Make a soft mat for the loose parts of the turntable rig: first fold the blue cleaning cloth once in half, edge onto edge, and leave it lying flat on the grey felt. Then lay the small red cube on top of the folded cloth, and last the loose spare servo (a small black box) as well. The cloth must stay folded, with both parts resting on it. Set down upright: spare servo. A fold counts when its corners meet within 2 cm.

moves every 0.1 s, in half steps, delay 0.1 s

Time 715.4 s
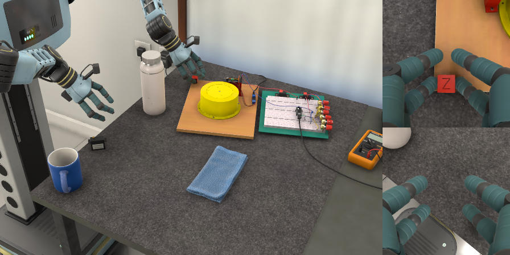C537 R438692533562578511517500402038t519473631i519527631m481527631r481473631e399615459 L507707606560580491485500401006t519512630i519490629m481484631r481516631e447626672

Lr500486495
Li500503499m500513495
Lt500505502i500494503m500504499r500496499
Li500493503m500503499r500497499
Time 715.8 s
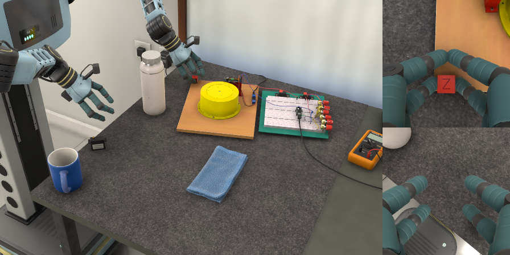C537 R438692533562578511517500402038t519473631i519527631m481527631r481473631e399615459 L507707606560580491485500401000t519508628i519494627m481485630r481516630e447626672

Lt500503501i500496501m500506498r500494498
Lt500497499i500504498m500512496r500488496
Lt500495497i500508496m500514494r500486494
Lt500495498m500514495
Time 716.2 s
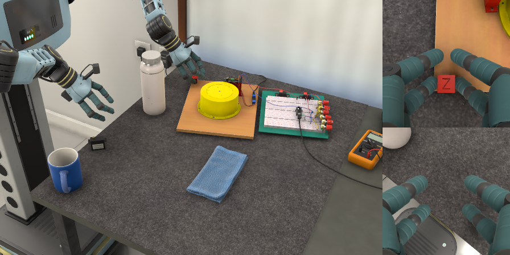C537 R438692533562578511517500402038t519473631i519527631m481527631r481473631e399615459 L507707606560580491485500401003t519510629i519492628m481484631r481516631e447626672

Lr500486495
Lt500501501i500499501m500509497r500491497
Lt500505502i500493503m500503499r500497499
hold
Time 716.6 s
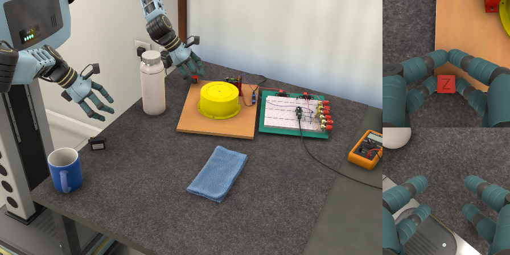C537 R438692533562578511517500402038t519473631i519527631m481527631r481473631e399615459 L507707606560580491485500401000t519509629i519493628m481484631r481516631e447626672

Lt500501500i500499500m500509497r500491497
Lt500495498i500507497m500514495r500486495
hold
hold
